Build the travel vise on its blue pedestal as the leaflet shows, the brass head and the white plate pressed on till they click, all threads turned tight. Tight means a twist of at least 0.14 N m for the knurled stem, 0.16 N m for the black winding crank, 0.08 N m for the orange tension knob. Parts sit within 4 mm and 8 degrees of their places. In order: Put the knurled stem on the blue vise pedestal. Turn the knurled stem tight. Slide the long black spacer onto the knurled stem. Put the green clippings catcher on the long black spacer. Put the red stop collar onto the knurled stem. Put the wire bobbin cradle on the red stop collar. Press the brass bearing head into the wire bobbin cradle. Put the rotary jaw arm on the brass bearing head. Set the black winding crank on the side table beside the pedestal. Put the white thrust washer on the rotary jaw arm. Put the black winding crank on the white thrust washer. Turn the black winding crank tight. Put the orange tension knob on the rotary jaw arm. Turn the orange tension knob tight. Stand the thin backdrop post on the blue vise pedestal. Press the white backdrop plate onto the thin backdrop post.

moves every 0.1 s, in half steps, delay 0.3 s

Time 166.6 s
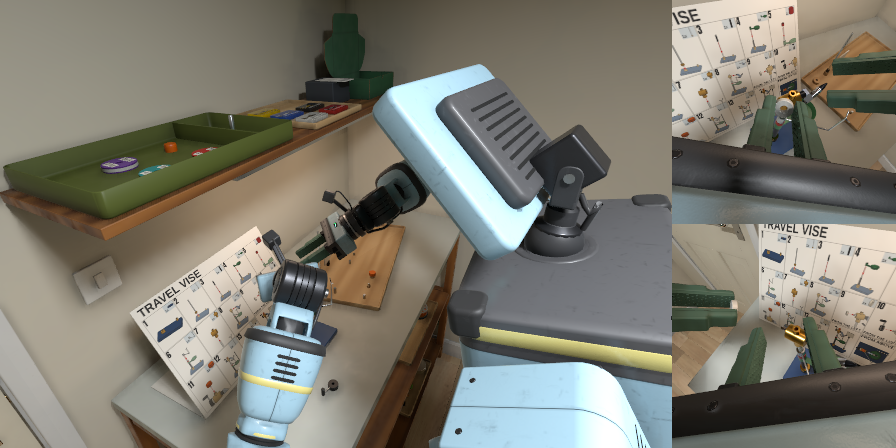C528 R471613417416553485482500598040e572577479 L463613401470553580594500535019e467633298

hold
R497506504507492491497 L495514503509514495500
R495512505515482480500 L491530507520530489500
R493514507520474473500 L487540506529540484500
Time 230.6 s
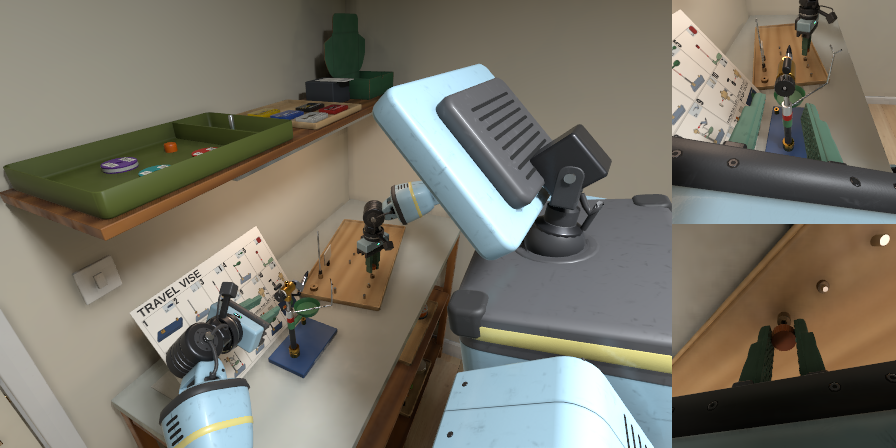C528 R522683502500600500426500433022e592599486 L454630400537532587585526454039e470639290

R492474489500496500500 L500504500498502500500
R481446475500492500500e496472499 L500508500
R473418464500488500500e494460499
R470404453500484498500e488460498
R469398451500484498500e486460496
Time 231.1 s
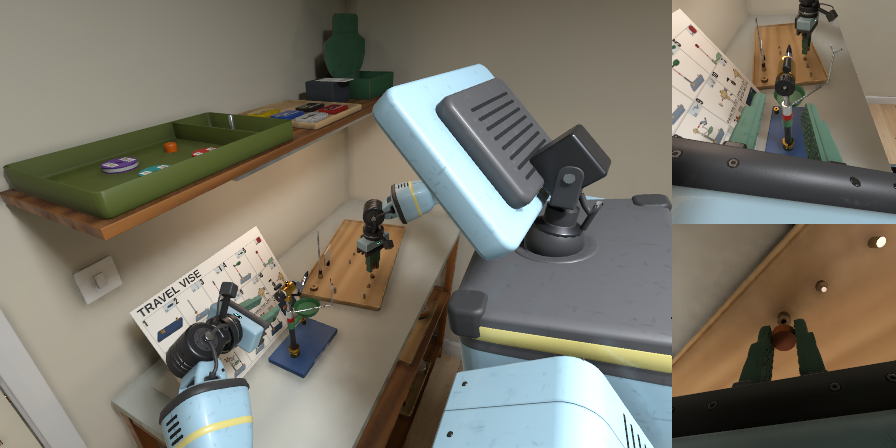C528 R521679501500600500427500432022e592596486 L454631401538533586585525453039e470639290

R465394450500484500500e481456493
R463396448498482500500
R462400444498482498500
R457406435500480498500
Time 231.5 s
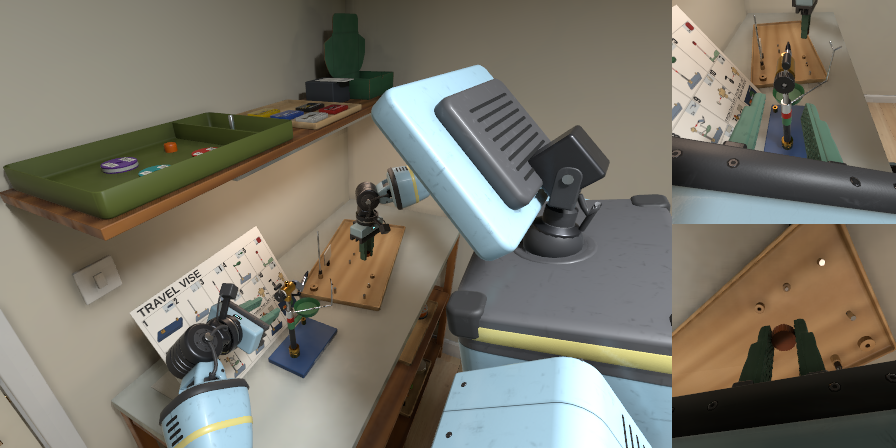C528 R514658491500600501435500424022e589587485 L454631400538533587585525453039e470639290

R452416428500476500500
R445438419500472500500e439462471
R438458410500470500500
R433480403500468500500
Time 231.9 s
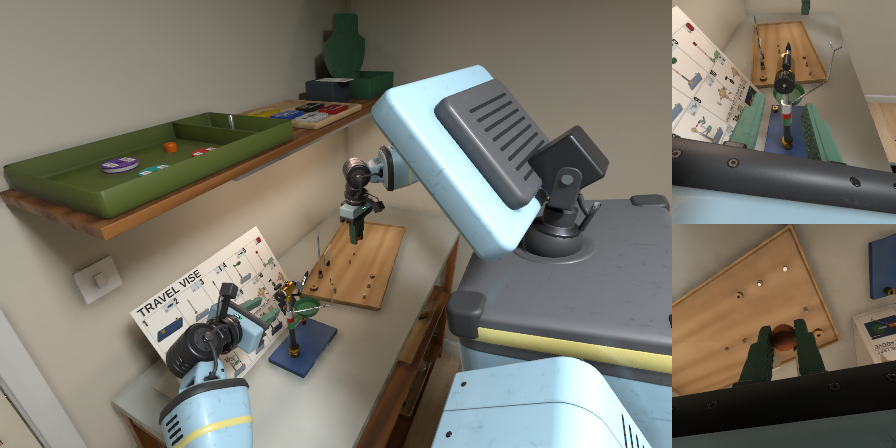C528 R505636477500600500448501415022e580579482 L454631400538533587585525453039e470639290

R432496399500468500500
R430500399500468500500
R431500401500468500500e419492442
R435500404500468500500 L500500500
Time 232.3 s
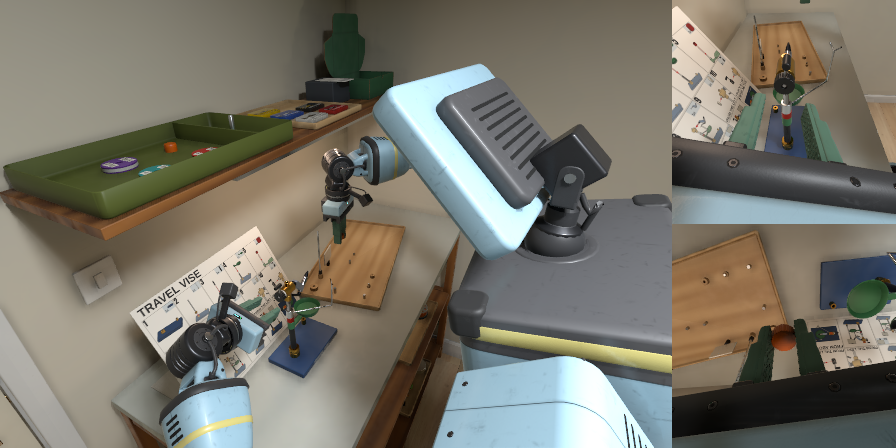C528 R491628457501600501469501405022e563574473 L454632400538533586585525453039e470639290

R438500410500470502500
R452500428500476502500
R467502451500484500500
R481500475500492500500
